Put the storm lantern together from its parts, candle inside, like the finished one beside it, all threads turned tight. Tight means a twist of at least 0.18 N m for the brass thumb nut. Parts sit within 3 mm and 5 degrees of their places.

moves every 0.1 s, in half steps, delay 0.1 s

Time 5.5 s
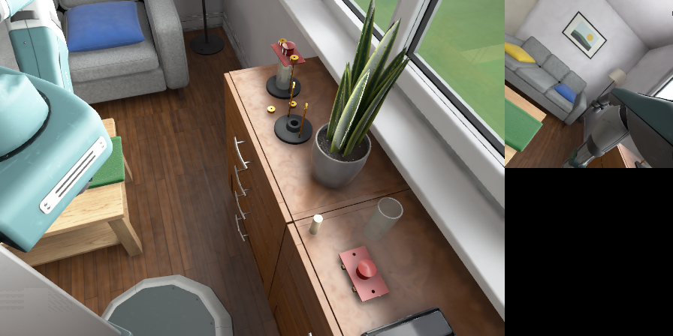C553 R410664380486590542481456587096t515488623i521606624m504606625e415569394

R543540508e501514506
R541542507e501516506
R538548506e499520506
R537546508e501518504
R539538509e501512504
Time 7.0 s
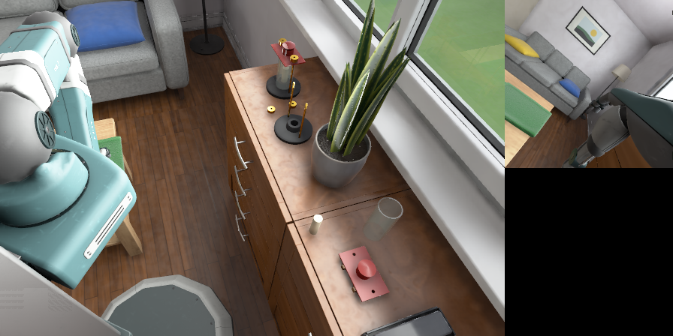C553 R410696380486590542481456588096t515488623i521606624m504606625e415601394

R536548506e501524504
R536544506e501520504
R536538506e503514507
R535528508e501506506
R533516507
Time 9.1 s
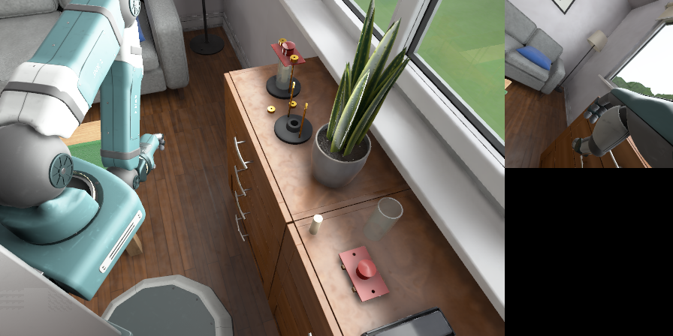C553 R441696399504592538517461591038t515519625i521573626m504573625e450583397

Rt500503500m500496500
Rt500503499i500496499m500498499
R541500493t500503500i500499500m500498500
R557492502498504502500t501508498i500495498m500497499
R579482512496510501500t500499500i500501500m500501500
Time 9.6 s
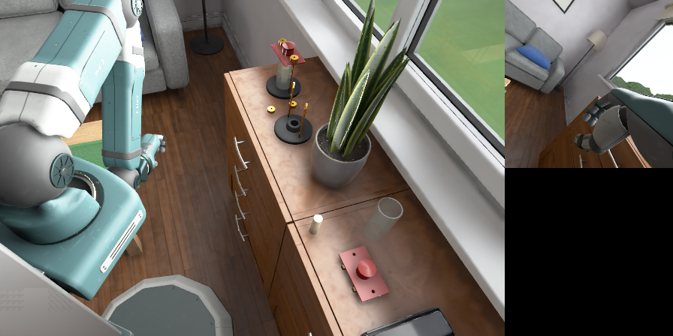C553 R441696399505592538517461591027t515525624i521567625m504568625e450583397

R606472522493516503500t500499500i500501500m500501500
R625466526491520502500m500501501
R636460526491522504500
R640456523491522504500
R643456520489520504500
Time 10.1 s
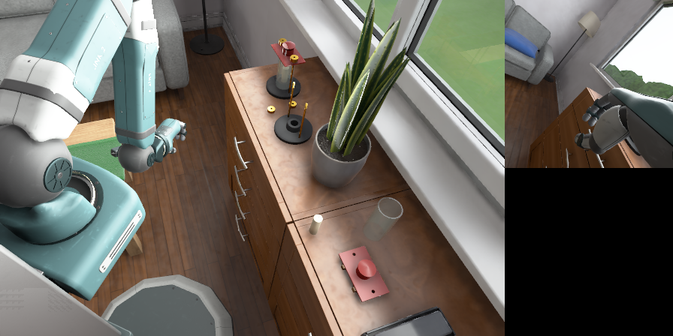C553 R458688408509595531532468589026t515526624i521567625m504568626e461564388

R644456518489518504500
R642456517491518504500
R638456517491516504500
R634456516491514504500
R632456515490514506500
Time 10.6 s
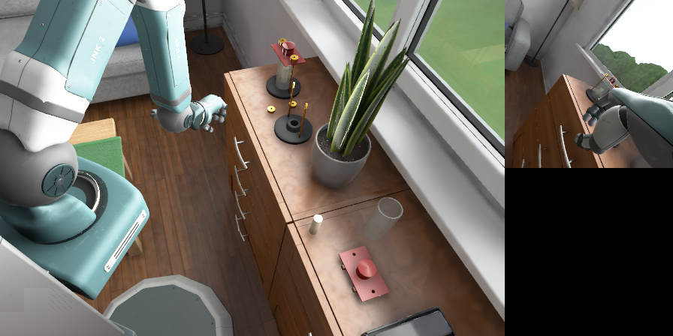C553 R485677418511597520549477584026t515526624i521567625m504568626e469545372

R628456514490512506500
R624456513492512506500
R620454515493510505500
R615454518493510505500
R611452519492510506500
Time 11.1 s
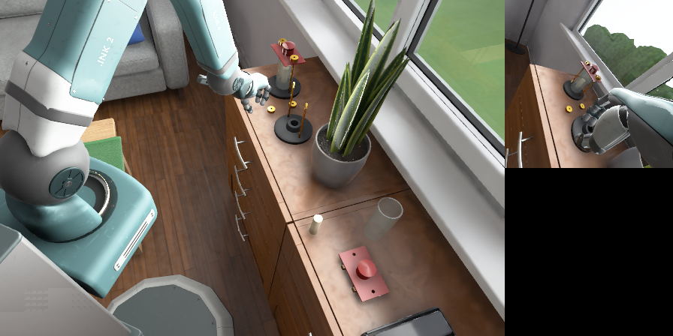C553 R514667427508599510560487579026t515526624i521567625m504568626e473538362

R604454519492508506500
R596454519493508505500
R590460520493506505500
R581470514495506505500
R564480506497504503500
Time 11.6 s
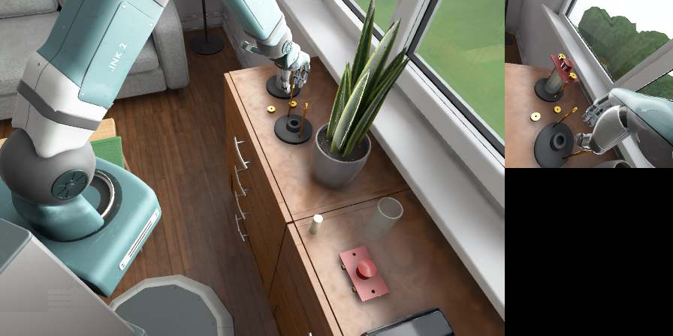C553 R539655435503600502567497574026t515526624i521567625m504568626e479539360

R539490499
hold
R505500489
hold
hold
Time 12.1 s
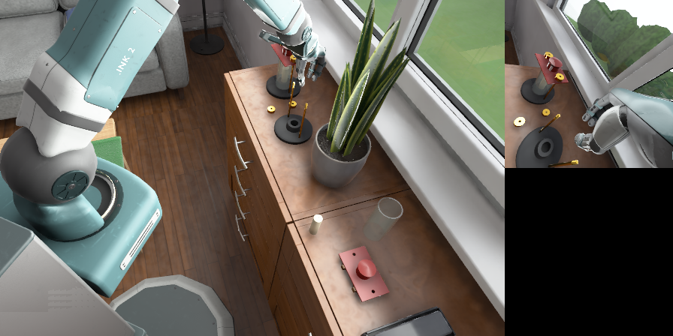C553 R546652437502600500568499573026t515526624i521567625m504568626e481541360

hold
R508502490
R509500486
R510502484
R512502484
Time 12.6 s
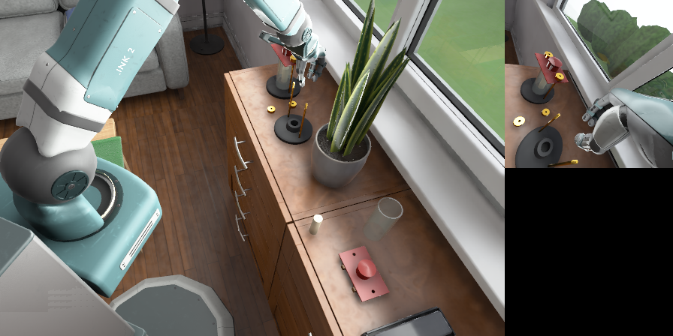C553 R547652436502600500568499573026t515526624i521567625m504568626e481541360

R509502488
hold
hold
hold
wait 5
R506502493503504503500
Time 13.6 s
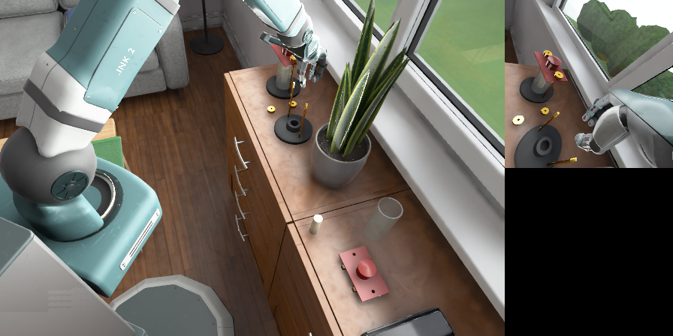C553 R547653436502600500568499573026t515526624i521567625m504568626e481541360

R503502495507508506500
R500502498513514507500
R498502500516518510500
R498504502516520510500
R497504503518520510500
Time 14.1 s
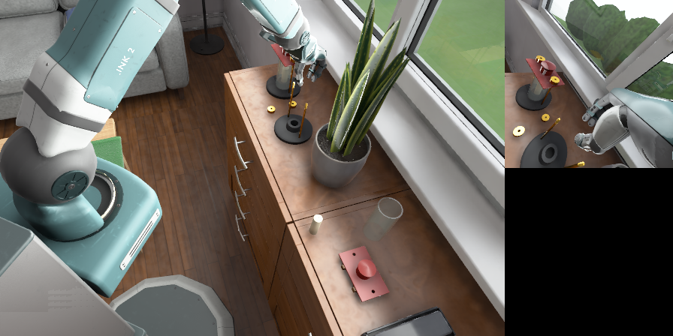C553 R546653438497600509577497564026t515526624i521567625m504568626e481541360

R497504503518520512500
R497504503518520512500
R497506503518520512500
R497508503520520513500
R497508503520520513500
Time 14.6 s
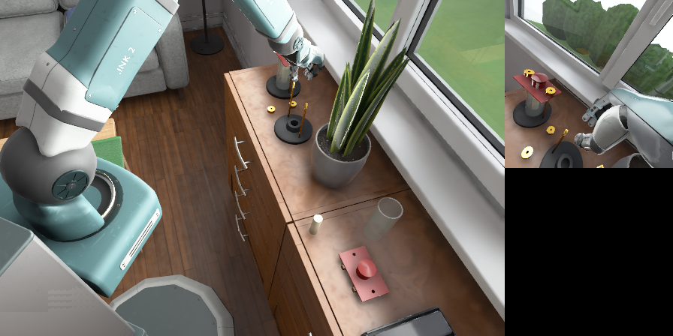C553 R543654442491596525588496548026t515526624i521567625m504568626e481542361

R498506502520520513500
R496508501518520512500
R495512503518518512500
R498520502516516512500
R500530500512512509500
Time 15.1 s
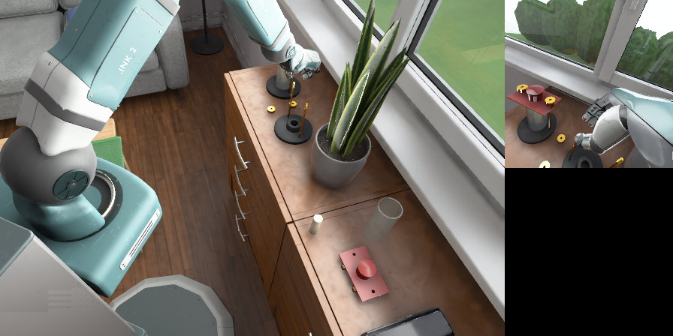C553 R540656446487590542595499531026t515526624i521567625m504568626e481543363

R503552497509506506500
R506570493
R506580491502500500500
R506578491
R506564491
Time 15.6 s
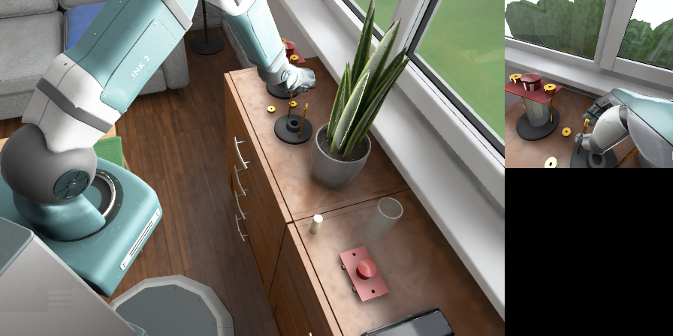C553 R540672447486587547596501526026t515526624i521567625m504568626e484553368

R507548489
R507526489
hold
hold
Rt500504500i500496500m500494499
hold
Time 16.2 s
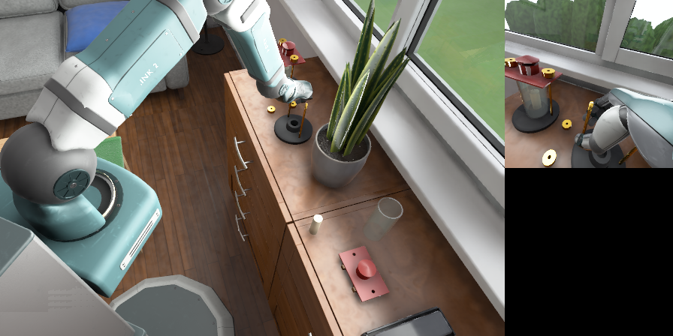C553 R540680447486587547596501526026t515526624i521567625m504568626e487560371

Rt500504500i500496500m500495500
Rt500504500i500496500m500496500
Ri500496500m500496500
Rt500503500i500496500m500495500
Rt500503500i500496500m500495500
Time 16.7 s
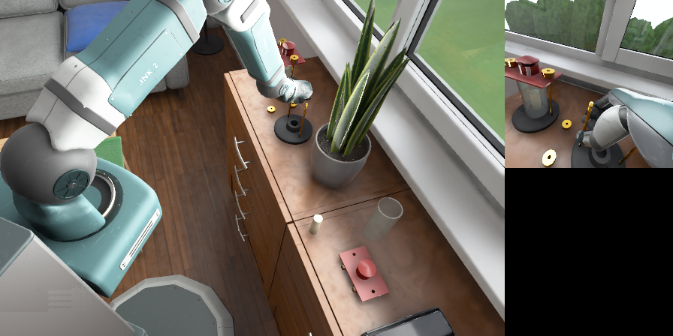C553 R540680447486587547596501526014t516532624i521561625m504560625e487560371

Rt500503500i500495500m500495500
Rt499503500i500495500m500495500
Rt499504500i500495500m500495500
Ri500495500
Rt500504500i500496500m500499500
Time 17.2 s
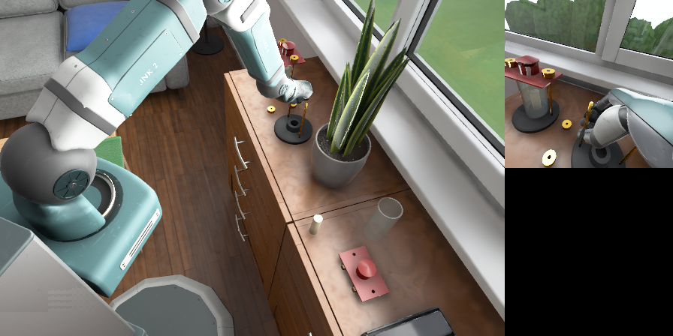C553 R540680447486587547596501526003t515536624i521554625m504553625e487560371

Rt500501500
Rt501504499i500497499m500498499
Rt501509497i499494497m500496498
hold
Rt501509497i499494498m500495498
